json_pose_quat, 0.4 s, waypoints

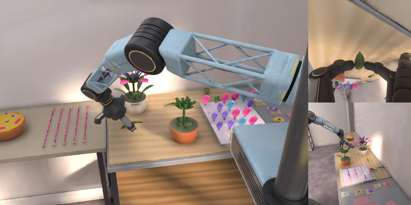R 720 505 72, 25 -44 -87, 90 43 4, 25, tips 0 -27 158, 30 118 163, 0 22 160, -30 121 160. Camera -433 467 864, 86 -6 -51, -9 -100 -3
{"arm": {"position": [0.720, 0.505, 0.072], "rotation": [0.229, 0.522, 0.813, -0.121], "gripper": 0.025, "thumb": [0.000, -0.027, 0.158], "index": [0.030, 0.118, 0.163], "middle": [0.000, 0.022, 0.160], "ring": [-0.030, 0.121, 0.160]}}

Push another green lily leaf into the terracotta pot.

{"arm": {"position": [0.717, 0.502, 0.091], "rotation": [0.199, 0.532, 0.817, -0.099], "gripper": 0.023, "thumb": [0.000, -0.026, 0.158], "index": [0.030, 0.122, 0.159], "middle": [0.000, 0.021, 0.159], "ring": [-0.030, 0.120, 0.160]}}
